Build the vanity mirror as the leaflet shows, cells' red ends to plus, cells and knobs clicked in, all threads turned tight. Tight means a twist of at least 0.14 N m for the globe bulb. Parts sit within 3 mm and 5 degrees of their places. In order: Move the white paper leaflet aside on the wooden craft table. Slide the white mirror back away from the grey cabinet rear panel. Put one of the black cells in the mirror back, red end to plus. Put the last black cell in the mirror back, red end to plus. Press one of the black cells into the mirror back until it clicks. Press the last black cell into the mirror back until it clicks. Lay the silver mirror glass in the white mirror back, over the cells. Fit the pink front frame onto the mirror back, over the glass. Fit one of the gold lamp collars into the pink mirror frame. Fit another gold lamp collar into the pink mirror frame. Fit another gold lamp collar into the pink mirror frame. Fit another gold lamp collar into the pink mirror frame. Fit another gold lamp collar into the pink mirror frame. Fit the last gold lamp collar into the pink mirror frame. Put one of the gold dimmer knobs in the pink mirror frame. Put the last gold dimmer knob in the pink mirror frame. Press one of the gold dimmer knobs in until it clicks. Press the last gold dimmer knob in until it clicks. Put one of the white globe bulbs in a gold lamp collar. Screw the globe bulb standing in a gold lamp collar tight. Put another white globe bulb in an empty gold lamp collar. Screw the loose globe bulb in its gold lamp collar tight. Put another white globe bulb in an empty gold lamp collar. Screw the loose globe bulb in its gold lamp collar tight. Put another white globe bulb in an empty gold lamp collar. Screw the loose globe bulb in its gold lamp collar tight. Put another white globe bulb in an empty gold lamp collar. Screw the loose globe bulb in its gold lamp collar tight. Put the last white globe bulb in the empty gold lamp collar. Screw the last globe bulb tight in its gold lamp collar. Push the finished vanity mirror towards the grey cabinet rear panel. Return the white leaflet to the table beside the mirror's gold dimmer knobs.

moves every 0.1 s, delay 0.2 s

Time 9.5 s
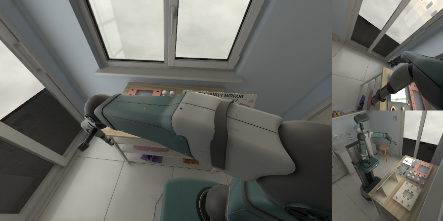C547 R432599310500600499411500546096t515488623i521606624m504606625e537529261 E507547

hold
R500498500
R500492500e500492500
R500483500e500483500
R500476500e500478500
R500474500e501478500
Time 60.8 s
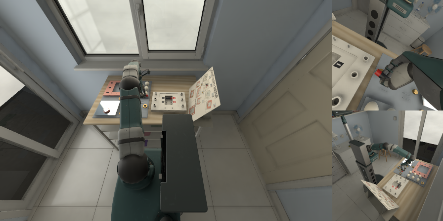C552 R454660421515598512493513401012t516533624i522560625m504560626e458588357 E410552

hold
hold
hold
hold
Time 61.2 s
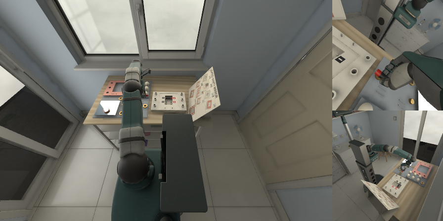C552 R454660421511599509498509400012t516533624i522560625m504560626e458591358 E410552

B496500500
Rt500518494 B486500500
B472500501
R502499500 B459500501
B448500501
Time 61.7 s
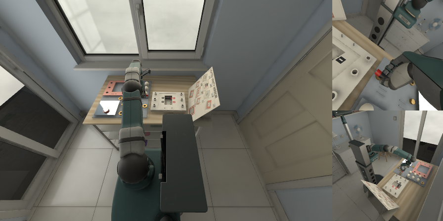C552 R454660421512599509498509400012t516533624i522560625m504560626e461591358 E410552

B441500501
B438500501
B440500501
B445500501
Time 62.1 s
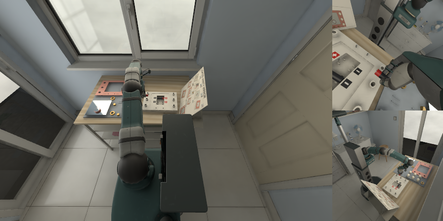C552 R454660421511599509498509400012t515533624i522560625m504560626e461591358 E410552

B455500501
B467500501
B481500500
hold
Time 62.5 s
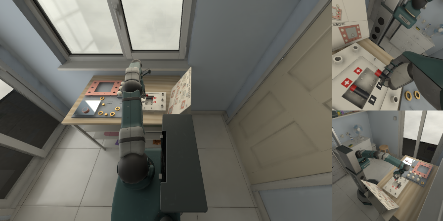C552 R454660421511599509498509400012t515533624i522560625m504560626e458591358 E410552

hold
hold
hold
hold
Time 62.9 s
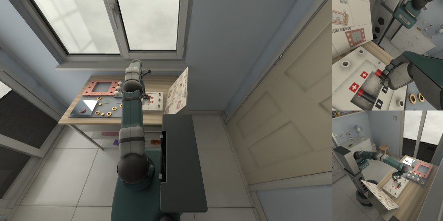C552 R454660421511599509498510400012t515533624i522560625m504560626e458591358 E410552

hold
R501514500
R502527500
R502534500
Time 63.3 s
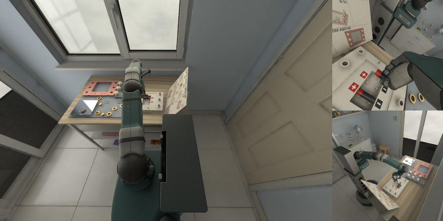C552 R454662421511599509498510400012t515533624i522560625m504560626e458592358 E410552

R502534499
R502528499
R501521500500499501500
R500515500
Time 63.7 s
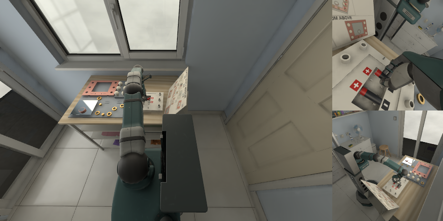C552 R455674421511599509498509400012t515533624i522560625m504560626e458599360 E410552

R500511500t501513496i499492497m500494497
R500506500t500505499i500497499m500498499
Rt500499500i500501500m500502500
Rt499498499i500504500m500505500
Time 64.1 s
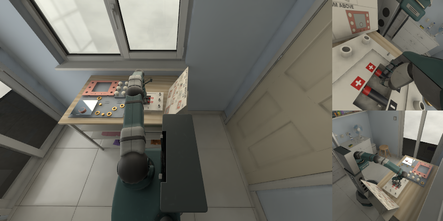C552 R455680421510599509499509400012t516532624i521560625m504559625e458602360 E410552

Rt499497499i500505500m500507501
hold
Rt500498500i500501500m500508502
Rt500499500m500509502
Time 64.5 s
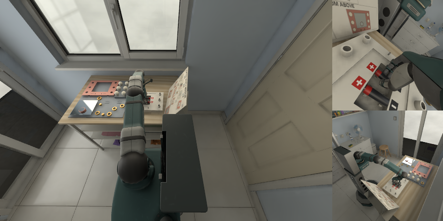C552 R455680421510599509498509400018t515529624i522564625m504559624e458602360 E410552

Rm500510502
Rm501511503
Rm501512503
Rm501512503
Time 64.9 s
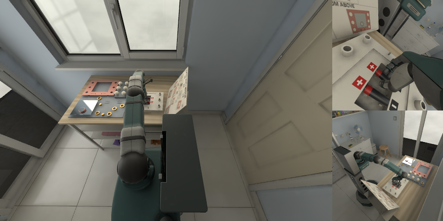C552 R455680421510599509498509400019t515528624i522564625m504560624e458602360 E410552

Rm500513504
R498500498m500514504
R498493498m500514504
R498485497501501499500t500504500i500497500m500502502
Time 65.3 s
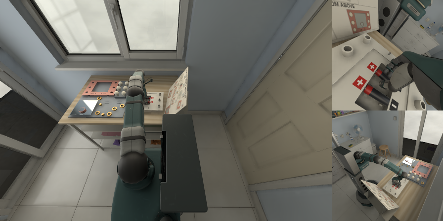C552 R455680421510599509498509400020t515528624i522564625m504562625e459602360 E410552

R497487498506509495500m500494499
R497494499510517491500i500497501m500490498
R497499499512521490500t500503500i500497500m500491498
R497500499513523490500t500503500i500495500m500494499
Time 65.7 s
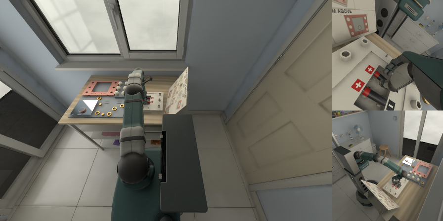C552 R455676421516598513490515402017t515531624i522562625m505564626e458593358 E410552

R498500499513523491500i500494500m500494500
R499500499512523493500t500503500m500495500
R499500500511524494500t500503500i499495500m500495500
R499500500511524494500t500503501i499495500m500495500
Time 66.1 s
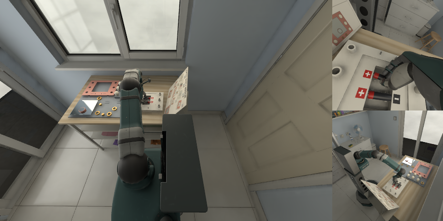C552 R455676421535591522462535414007t515534624i522556626m505556625e457582355 E410552

R499500500512524496500t500503501
R500500500512525497500t500504500
R500500501511525498500t500506500
R499500501510525498500t500507498i500495498m500498499
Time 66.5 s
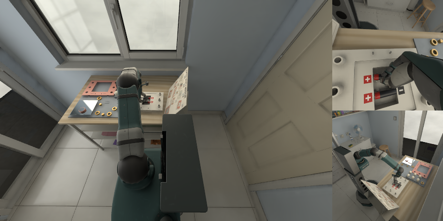C552 R454676421550584522439552440000t516537625i521551626m505550625e457575352 E410552

R499500501510525499500t502523490i499484493m500493496
R500500501511525500500t503526487i498482491m500492495
R500499501511525501500t503521491i500485493m500494497
R500499501510525502500t502511495i501491496m500498499
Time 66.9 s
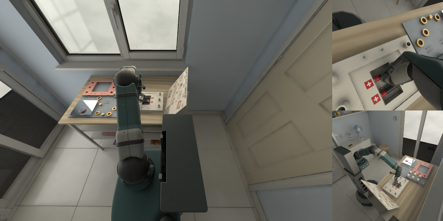C552 R454676421558580514424560474000t514543624i518551625m504548624e458570350 E410552

R500499501510525503500t501502499i501497499m500501501
R500500501510525504500t501499499i503498499m500502500
R500499501510525505500m500501500
R500499501509525506500
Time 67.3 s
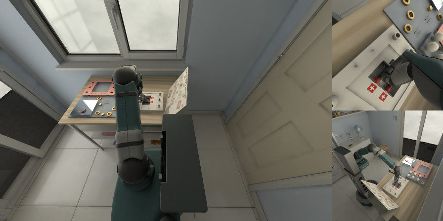C552 R454675421559581504419558513000t514542624i521551625m504548625e459565347 E410552

R501499501509525506500i500499500
R501499501509525507500
R501499501509524508500t500502500
R501499500509524509500
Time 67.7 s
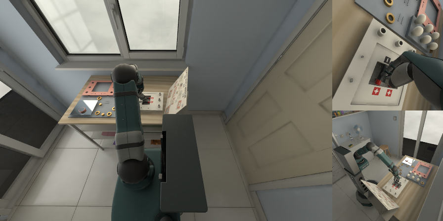C552 R455675421551586494427547549000t515540623i522551625m504549624e461561344 E410552

R501499500509524510500i499498499
R501499500509524510500t500503499m501500500
R502499500509523511500
R502499499509523512500
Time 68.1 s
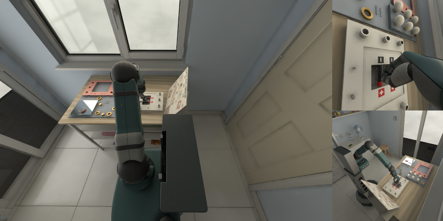C552 R454675421536593490445529578000t515541623i522551625m504549624e462557341 E410552

R502499499509522513500
R503499499509522513500
R503500499509521514500
R502501499508519513500
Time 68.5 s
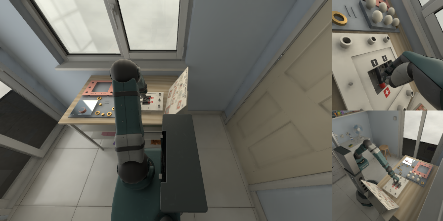C552 R454675421516599494471510595000t515541623i521551625m505549624e464554339 E410552

R501506499505512509500i500497499
R501511499
R501513500
R500513499
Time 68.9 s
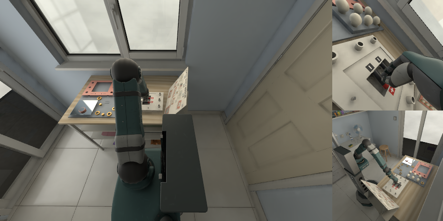C552 R454677421499600502492498600000t515541623i522550625m505549624e465555339 E410552

R500516498t501503500
R501517498
R500506497t501506498i499495498m500496500
R500497499t501506498i499494498
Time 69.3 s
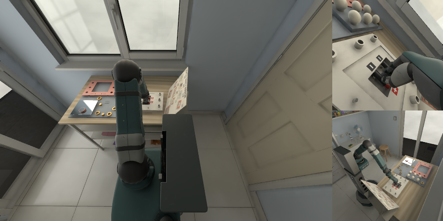C552 R454679422499600503492497600000t514541624i522550625m505550624e465556341 E410552

R500490509
R500485520m500499499
R501491526500500500500t501507498i499496498m500499499
R501500527t502508498i499495498
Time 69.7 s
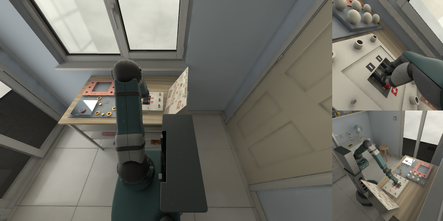C552 R455676424500600502492498600000t514541624i522549625m504548625e465556340 E410552

R500507518t502509497i499494498
R500511507500500500500t502510497m500498499
R500512501t502510497i499492497m500497499
R500512499t501503499i499495498m500498500
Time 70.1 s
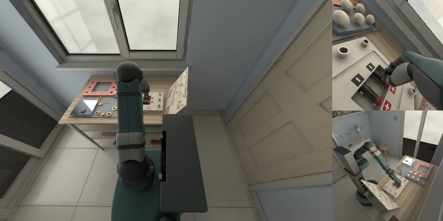C552 R455677433500600501493499600000t514542624i521550625m504549625e465561344 E410552

R500515498t501505498i499494498
R500516497
R501516497
hold
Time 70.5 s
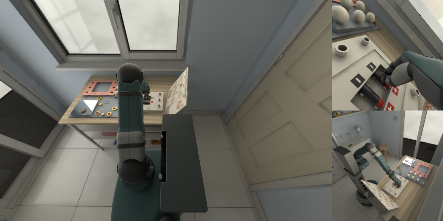C552 R455679435500600503493497600000t514541624i521549625m504547624e465562346 E410552

R500515497
hold
hold
R500507497
R500498497
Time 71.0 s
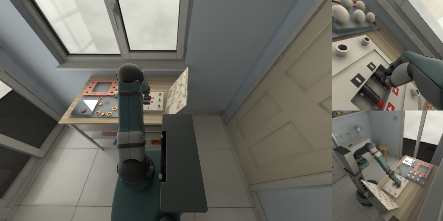C552 R455679435500600503493497600000t514540624i521548625m504547623e465562346 E410552

R502488492t501499500i500504501m499508503
R503479486500501500500t501484501i501520502m499521502
R506478474t501474501i501526501m499533502
R510482462499502500500t501476500i500527499m500524499
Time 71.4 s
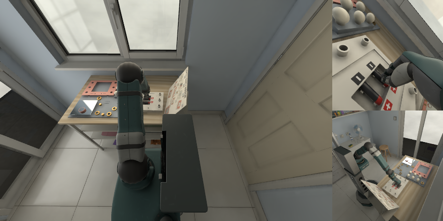C552 R456675431500600502493498600003t515536624i521554627m504556626e465558342 E410552

R512485456499502500500m501514498
R512485455499502500500m501504499
R512486456499502500500t500498500
R512486457499502500500
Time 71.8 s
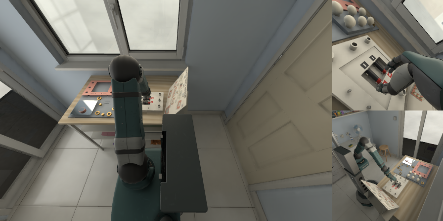C552 R460668414500600501496499600052t515513624i521580626m504580625e468546330 E410552

R510488463499502500500
R508491472
R505496486499501500500
R502499496
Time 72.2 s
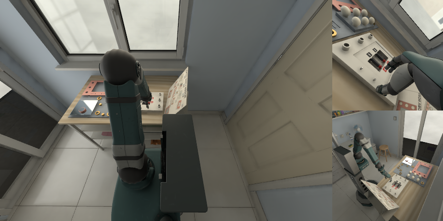C552 R464663398500600501499499600053t515512624i521581626m504581625e469538319 E410552

R501500500499500500500
hold
R500500500
B504500500
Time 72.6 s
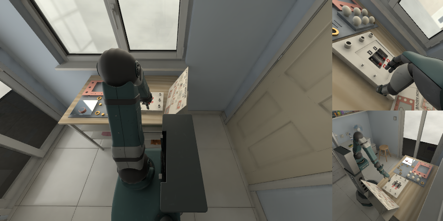C552 R465662397500600500499500600053t515512624i521581626m504581625e470537318 E410552

B511500500
B519500500
B527500500
B534500499
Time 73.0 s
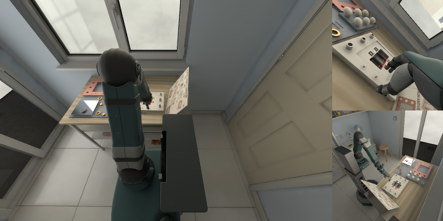C552 R465662397500600500499500600053t515512624i521581626m504581625e469537318 E410552

B541500499
B548500499
B554500500
B559500500
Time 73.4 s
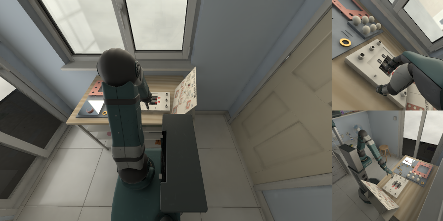C552 R465662397500600500499500600053t515512624i521581626m504581625e472537318 E410552

B563500500
B567500499
B570500499
B572500499
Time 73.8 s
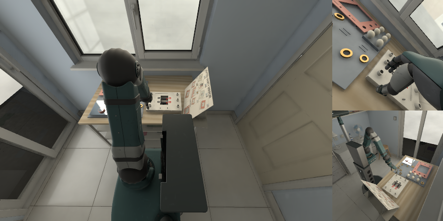C552 R465662397500600500499500600053t515512624i521581626m504581625e469537318 E410552

B574500500
B574500500
B573500500
B570500499
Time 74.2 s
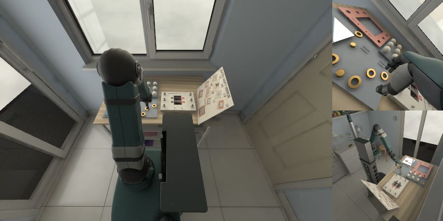C552 R465662397500600500499500600053t515512624i521581626m504581625e469537318 E410552

B568500499
B565500499
B562500500
B556500500
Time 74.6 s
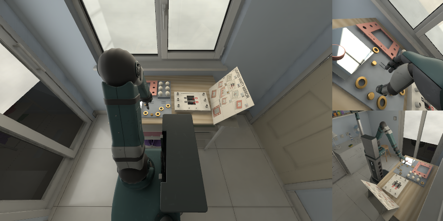C552 R465662397500600500499500600053t515512624i521581626m504581625e470537318 E410552

B551500500
B545500500
B538500500
B531500500
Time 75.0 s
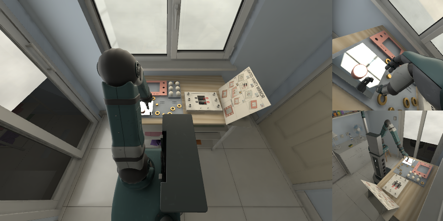C552 R465662397500600500499500600053t515512624i521581626m504581625e470537318 E410552

B523500499
B515500500
B508500500
hold
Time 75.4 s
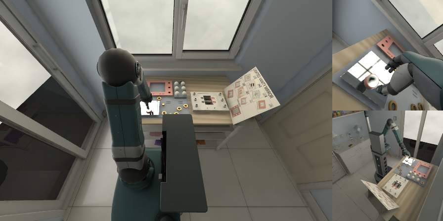C552 R465662397500600500499500600053t515512624i521581626m504581625e470537318 E410552

hold
R500514500
R500528501
R500530501
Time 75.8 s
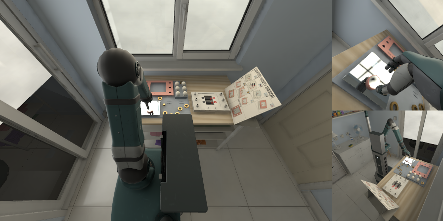C552 R465666397500600500499500600053t515512624i521581626m504581625e469538320 E410552

R501524500t500506500i500495500m500495500
R501520499
R500518500i500495500m500495500
R500511500t500504500i500494500m500495500
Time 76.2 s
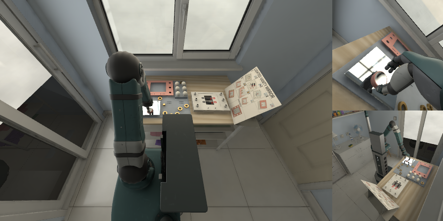C552 R465675397500600500499500600046t515516625i521577626m504577625e469544329 E410552

Rt500499500i500499500m500495500
Rm500495500
Rt501512498i500491498m500497499
Rt502525494i499483496m500494497
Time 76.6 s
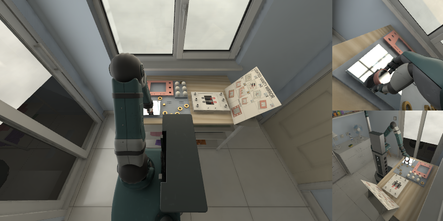C552 R465678397500600500499500600043t515516625i521575626m504573626e469546330 E410552

Rt503535490i499478494m500491496
hold
Ri499478494m500490497
hold
R500496501
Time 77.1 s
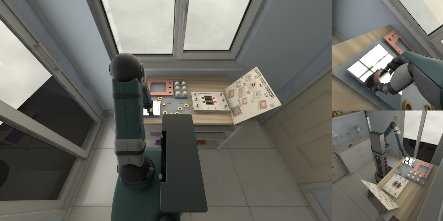C552 R465678397500600500499500600039t515519624i521574625m504572625e469546330 E410552

R500491501
R501478506
R503468514500501500500
R506468530
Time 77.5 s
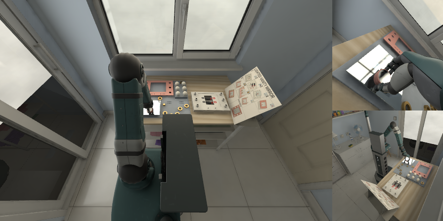C552 R465676397500600500499500600039t515519624i520574625m503572625e470544327 E410552

R508474543500502500500
R509480544
R507485535501501500500
R504491519
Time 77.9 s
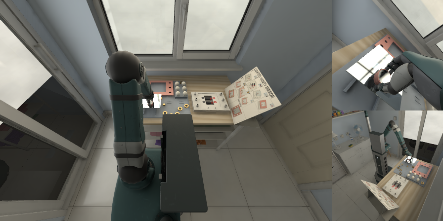C552 R467664411500600499501501600039t515519624i520574625m503572625e471543327 E410552

hold
R501499501
R501499500501500500500
hold
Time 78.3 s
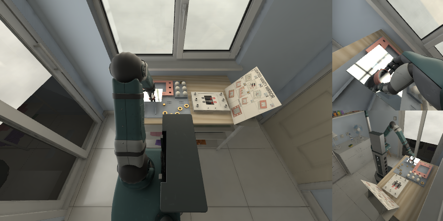C552 R469661418500600500502500600039t515519624i520574625m503572625e471545329 E410552

B496500500
B489500500
B480500500
B472500500
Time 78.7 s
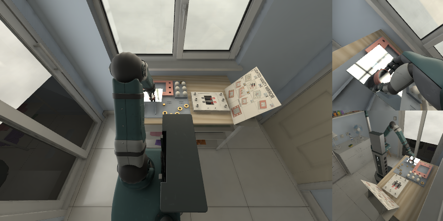C552 R469661418500600500502500600039t515519624i520574625m503572625e472545329 E410552

B464500500
B456500501
B450500501
Rt502533490i500477494m501490497 B444500501
